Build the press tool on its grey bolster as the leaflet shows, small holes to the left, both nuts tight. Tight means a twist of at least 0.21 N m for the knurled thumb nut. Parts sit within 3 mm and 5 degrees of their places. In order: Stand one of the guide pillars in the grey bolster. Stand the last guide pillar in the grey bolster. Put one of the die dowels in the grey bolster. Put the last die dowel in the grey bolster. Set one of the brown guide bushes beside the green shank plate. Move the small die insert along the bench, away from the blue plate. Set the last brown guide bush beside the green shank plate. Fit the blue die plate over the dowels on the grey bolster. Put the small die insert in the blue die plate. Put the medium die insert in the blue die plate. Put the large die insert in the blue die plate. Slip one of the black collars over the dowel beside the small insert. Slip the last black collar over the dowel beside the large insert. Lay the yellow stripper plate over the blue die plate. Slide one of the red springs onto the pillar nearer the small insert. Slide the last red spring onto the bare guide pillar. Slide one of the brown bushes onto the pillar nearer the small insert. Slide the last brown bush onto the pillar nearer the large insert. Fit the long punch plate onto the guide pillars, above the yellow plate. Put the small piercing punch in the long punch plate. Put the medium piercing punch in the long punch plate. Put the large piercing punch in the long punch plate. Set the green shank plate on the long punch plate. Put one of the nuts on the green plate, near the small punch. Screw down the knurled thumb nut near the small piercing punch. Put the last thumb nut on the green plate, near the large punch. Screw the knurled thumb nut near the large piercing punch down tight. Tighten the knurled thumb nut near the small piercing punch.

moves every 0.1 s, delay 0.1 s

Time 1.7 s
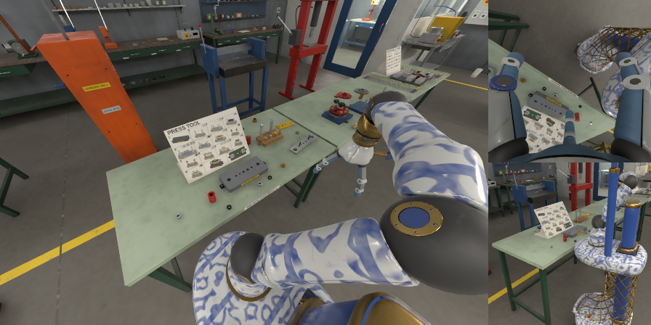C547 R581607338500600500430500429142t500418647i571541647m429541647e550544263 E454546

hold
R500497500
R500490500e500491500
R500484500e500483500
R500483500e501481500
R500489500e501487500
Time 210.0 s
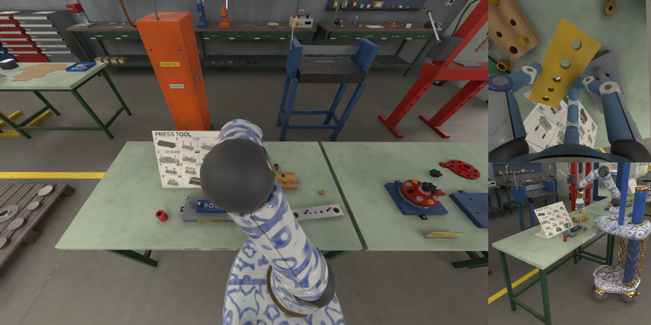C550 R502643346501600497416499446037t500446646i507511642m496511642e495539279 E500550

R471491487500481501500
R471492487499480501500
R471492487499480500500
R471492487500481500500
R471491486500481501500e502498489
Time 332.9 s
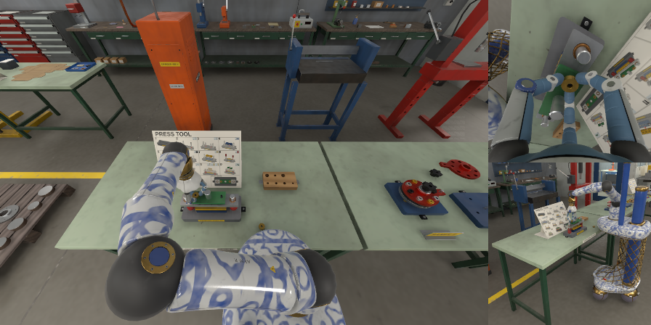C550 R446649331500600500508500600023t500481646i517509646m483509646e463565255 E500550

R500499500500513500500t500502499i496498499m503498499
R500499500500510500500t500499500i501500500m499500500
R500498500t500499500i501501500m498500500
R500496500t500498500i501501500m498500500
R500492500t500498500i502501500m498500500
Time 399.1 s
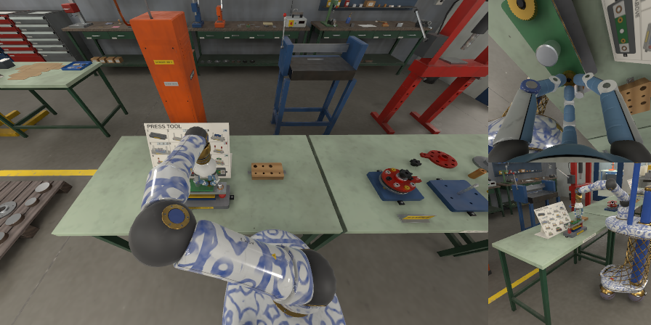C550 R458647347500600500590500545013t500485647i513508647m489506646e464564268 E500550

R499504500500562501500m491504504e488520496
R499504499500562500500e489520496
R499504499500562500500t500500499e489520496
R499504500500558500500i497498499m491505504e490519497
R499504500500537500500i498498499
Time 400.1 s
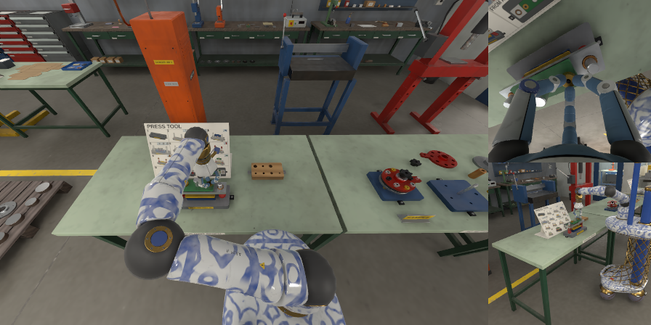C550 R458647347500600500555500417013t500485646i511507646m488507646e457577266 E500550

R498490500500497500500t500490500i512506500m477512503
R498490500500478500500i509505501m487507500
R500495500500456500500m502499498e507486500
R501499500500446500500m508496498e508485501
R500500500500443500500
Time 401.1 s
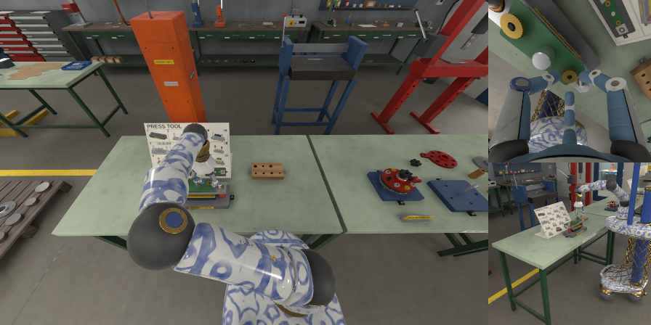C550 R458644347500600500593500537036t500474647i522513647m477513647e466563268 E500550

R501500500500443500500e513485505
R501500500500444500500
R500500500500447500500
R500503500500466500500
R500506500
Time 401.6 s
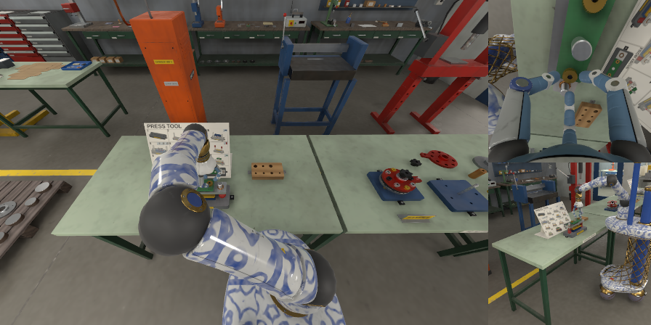C550 R458643347500600500517500599036t500474647i522513647m477513647e473555271 E500550

R500505500e496504500
hold
hold
hold
R500505500
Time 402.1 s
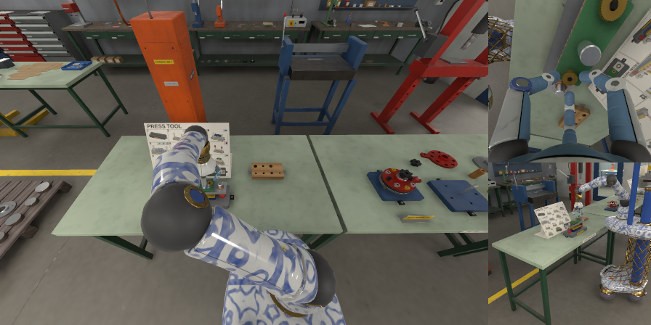C550 R458645347500600500506500600036t500474647i522513647m477513647e473555271 E500550

R499509500
R500511500
R500509500
R500505500
hold
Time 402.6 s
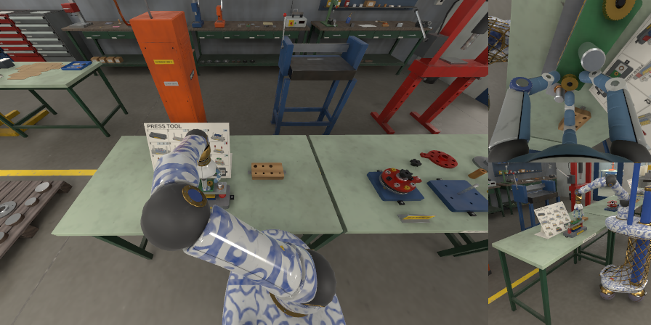C550 R458649347500600500506500600036t500474647i522513647m477513647e472556272 E500550

hold
Rt500506500i495497500m505497500
Rt500511500i491494500m510495500
Rt500512500i490494500m510494500
Rt500504498i494497497m506497497
Rt500513492i483490489m516490489
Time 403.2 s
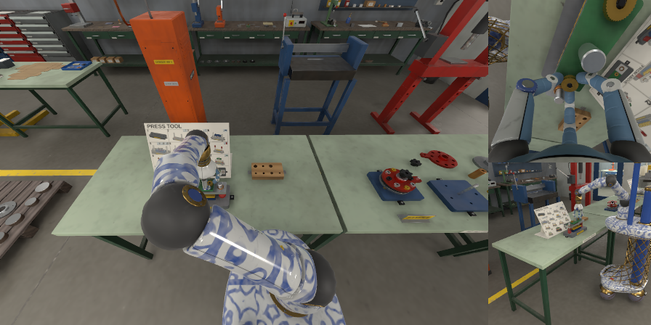C550 R458649347500600500506500600024t500480648i518510648m482510648e471556273 E500550

Rt500522486i473484480m527484480
Rt500524486i472484479m528483479
Rm527484480
Rt500522487
hold
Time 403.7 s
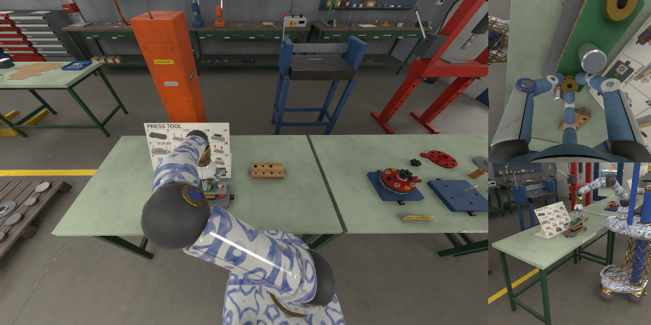C550 R458650347500600500506500600021t500482646i516509646m484510645e471557272 E500550

R500499500500507500500
R500499500500519500500
R500499500500528500500
R500499500500532500500e491510494
R500499500500533500500
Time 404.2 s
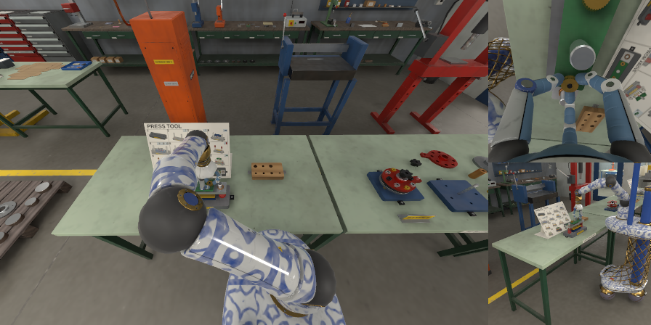C550 R458650347500600500535500594021t500482645i516509645m484510645e470558272 E500550

R500499500500532500500
R500499500500532500500m526482481
R500499500500532500500e492509495
R500499500500525500500
R500499500501512500500i471487481m525481481
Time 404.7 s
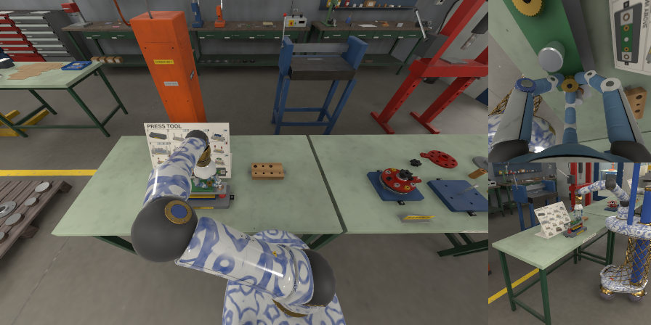C550 R458650347500600500581500559021t500482645i517508645m485511645e466563270 E500550

hold
hold
hold
Ri470488480m525481481
Rt500511495i484494492m514489492
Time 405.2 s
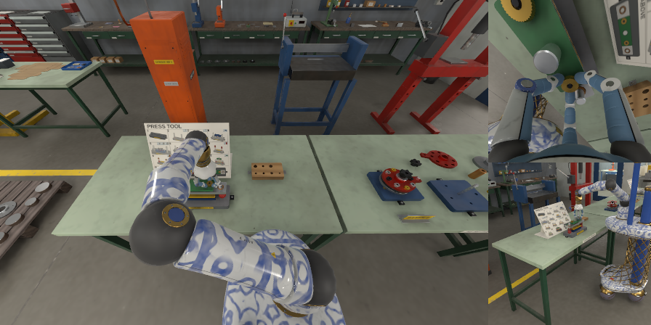C550 R458650347500600501584500554021t500482645i517508645m484510645e465564269 E500550

Rt500501500i500499500m501500500
Rt500499500i501500500m500501500
R500499500t500499500i501500500m499501500
Rt500498499i501501499m499500499
Rt500498499i502501499m498500499
Rt500497499m498501499
Rt500499500m498501500
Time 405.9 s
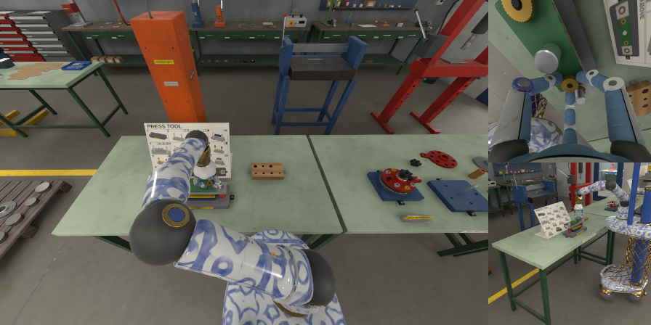C550 R458650347500600501584500554028t500478645i520509646m482512646e465564269 E500550

Rt500499501i501501501
Rt500498501i501502501m498500501
R501498500499491500500i501503501m498500501
R501496500499474500500
R500495500500462500500e509489503
R500497500500458500500t500499500e509489503
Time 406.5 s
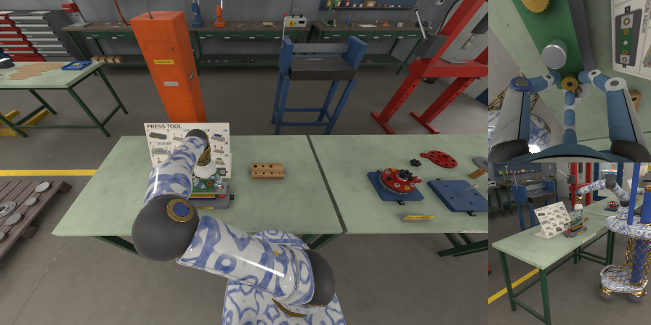C550 R458649347500600500568500573034t500475646i522512646m478513646e467562270 E500550

R500499500500457500500
R500500500500457500500
R500500500500467500500e507493503
R500501500500484500500
R500502500m499500500
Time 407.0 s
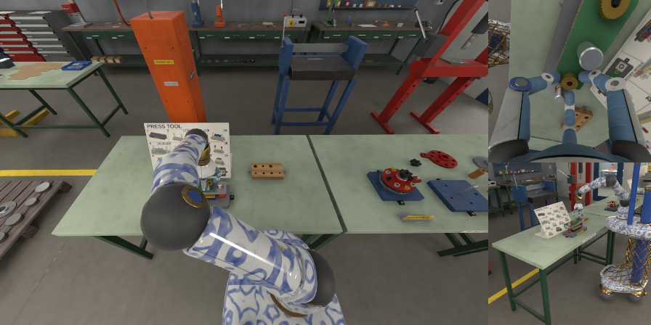C550 R458648347500600500507500600035t500474646i522512646m478513646e471556272 E500550

hold
hold
hold
R500502500t500504500i496498500m505498500
R500503500t500510500i491495500m510495500
Rt500511500i490494500m510494500
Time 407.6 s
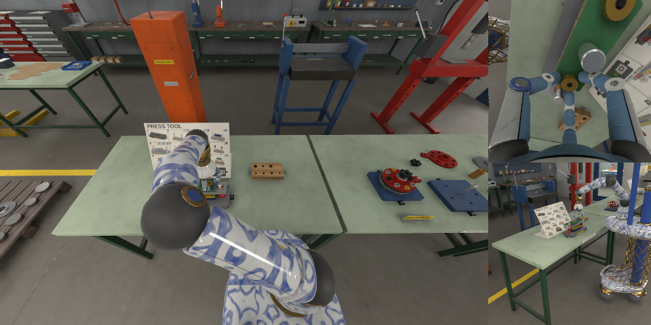C550 R458650347500600500506500600032t500476646i520512646m479512646e471557272 E500550

Rt500502500i497498499m503498499
Rt500509495i487492492m515492491
R500501500500502500500t500518489i476486483m526486482
R500501500500513500500t500517490i477487485m525487484
R500500500500524500500t500516491i478488486
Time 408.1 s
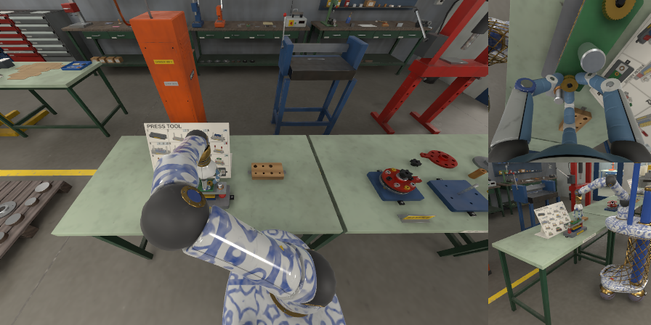C550 R458650347500600500509500600023t500481646i517509646m482510647e471557272 E500550

R500500500500530500500t500518490i475487484m526485482
R500499500500532501500t500516492i475490485m523484484e492509495
R500499500500533501500t500514494i477494488m518485488
R500499500500532500500t500514493
R500499500500532500500t500516492i473493485m520482485
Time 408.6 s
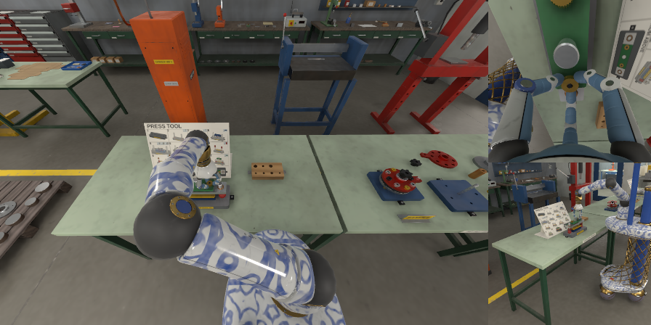C550 R458650347500600500556500583022t500482645i518506646m485512646e468561270 E500550

R500499500500530500500t500519490i471492483m523481483
R500499500500519500500t500521488i468490480m525479480
Ri468491480m524477480
Ri468493480m523476480
Rm523475480
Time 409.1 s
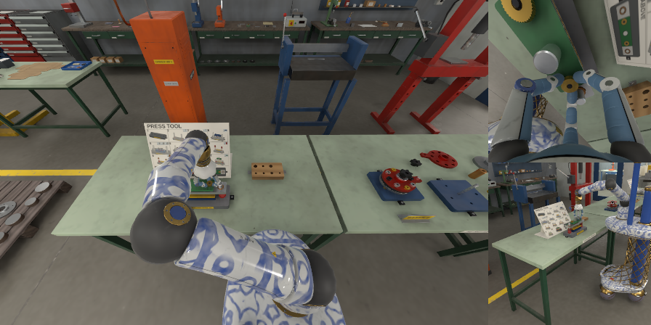C550 R458650347500600500584500555021t500482645i517505645m486513646e466563269 E500550

hold
R501499500500501500500i467494480m523474480
Rt500511495i484494492m514488492
Rt500501500i500499500m501500500
Rt500499500i501500500m500501500
R500499500t500499500i501501500m499501500
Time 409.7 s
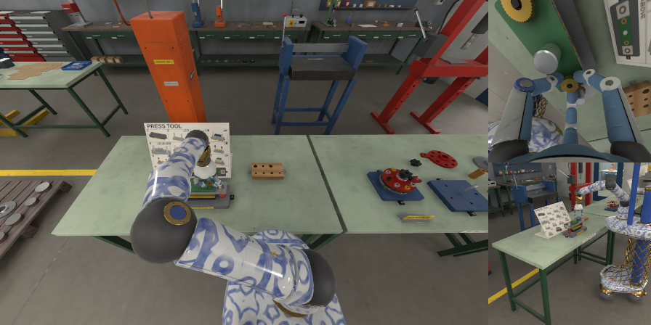C550 R458650347500600500584500554024t500480646i519505646m485514646e465564269 E500550

Rt500499499i500502499m498500499
Rt500498499i501502499m498501499
Rt500497499m498501499
Rt500498500m498501500
Rt500499501i502503501m497500501
Rt500499501i502504501m497498501
R500498499500490500500t500498501i502505501m497498501e500499499
R500496499500474500500t500498501m497498501
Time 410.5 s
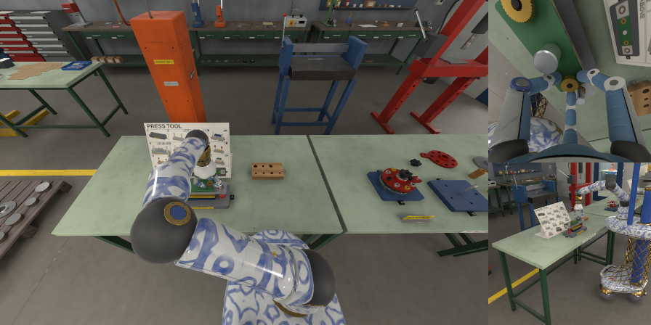C550 R458650347500600500583500555032t500476646i522510646m480514646e466563269 E500550

R500496500500462500500
R501497501500458500500e510488505
R501499500500458500500
R500500500500458500500
R500500500500466500500
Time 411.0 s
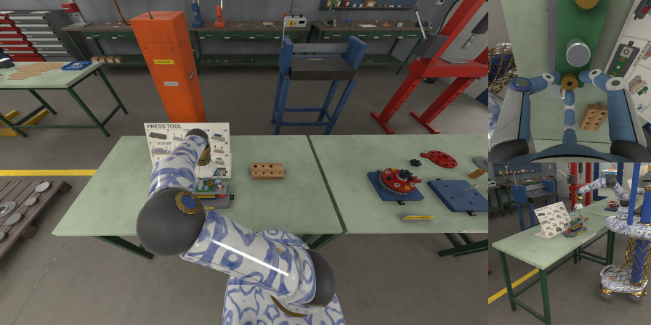C550 R458649347500600500528500596036t500474646i523512646m478513647e470558271 E500550

R500501500500483500500
R500502500
hold
hold
hold
R500501500t500503500i498500500m503498499
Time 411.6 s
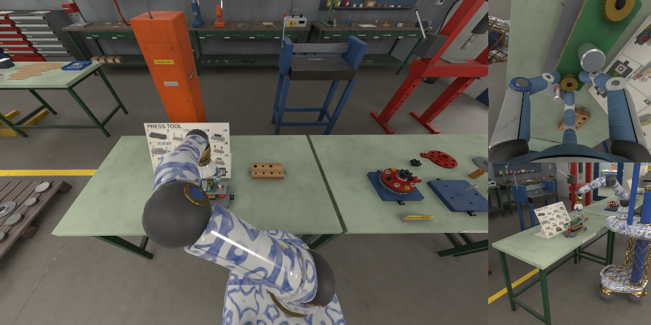C550 R458649347500600500506500600036t500474646i523512646m478513647e472556273 E500550

R500502500t500508500i493497501m508495500
R500502500t500512500i490495501m511494500
Rt500507500i490494500m506497500
Rt500508496i491495495m510494494
R500502500500502500500t500517489i480488485m522486484e496504498
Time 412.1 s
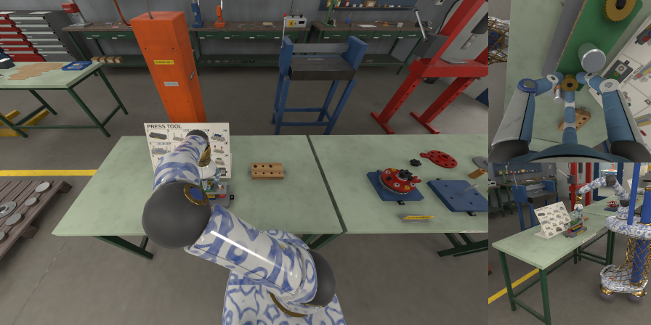C550 R458649347500600500506500600024t500480648i517510648m483510648e472556273 E500550

R500501500500513500500t500524484i473484478m530482476
R500500500500525500500m529483478
R500499500500531500500t500517491i480490487m521485485
R500499500500532500500t500518491i477492487m519482486
R499499500500532500500t500520489i472492484m520478483e491510495
